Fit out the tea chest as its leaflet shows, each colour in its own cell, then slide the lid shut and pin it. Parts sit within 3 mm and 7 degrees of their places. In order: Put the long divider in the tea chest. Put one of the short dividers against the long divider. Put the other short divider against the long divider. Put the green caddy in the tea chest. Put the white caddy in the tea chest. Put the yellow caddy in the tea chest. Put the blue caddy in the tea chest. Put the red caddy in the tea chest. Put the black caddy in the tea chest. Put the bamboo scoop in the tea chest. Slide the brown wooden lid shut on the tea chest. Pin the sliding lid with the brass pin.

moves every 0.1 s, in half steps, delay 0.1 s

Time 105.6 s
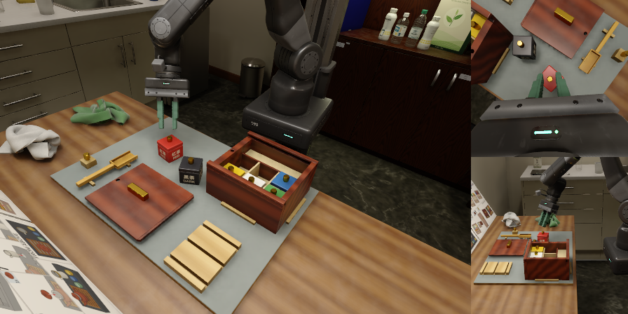C538 R461608415503589454400501496024e512479457

hold
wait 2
R503498499
R505498498
hold
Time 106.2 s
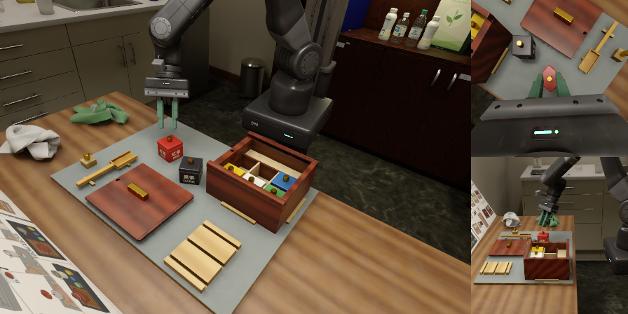C538 R461608415502589455400501496024e512479457

hold
hold
R502512501500502500500
R504524500
R504534500499502502500
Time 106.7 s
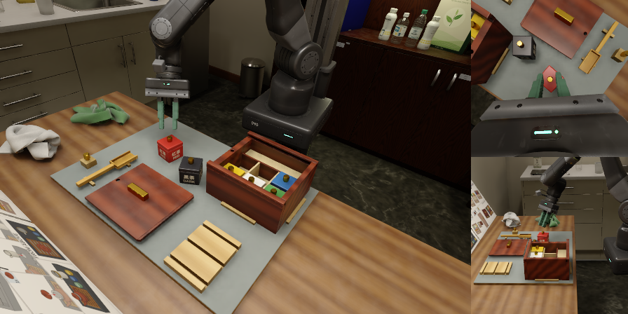C538 R462609415502589455400501496024e511479457

R502536501
R502530501
R502522501
hold
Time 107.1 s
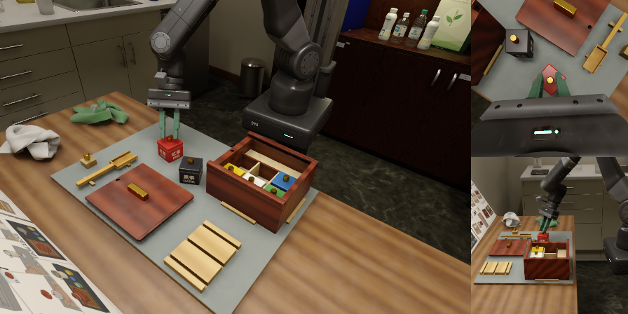C538 R462616415501589454400500497024e506482454

R502502501
hold
hold
R502498501502500501476
hold
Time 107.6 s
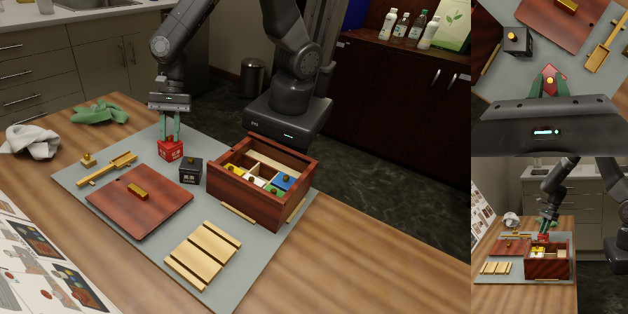C538 R462618415501589454400500497024e505483453

hold
hold
hold
hold
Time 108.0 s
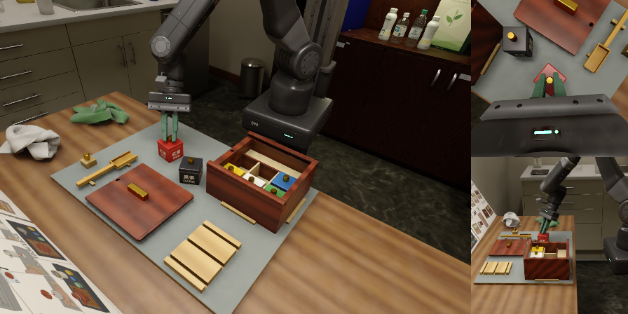C538 R462618415501589455400500497014e505483453

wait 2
R503480499
R507456499
R522434493500498500500
R538422484
R556426475500496500500
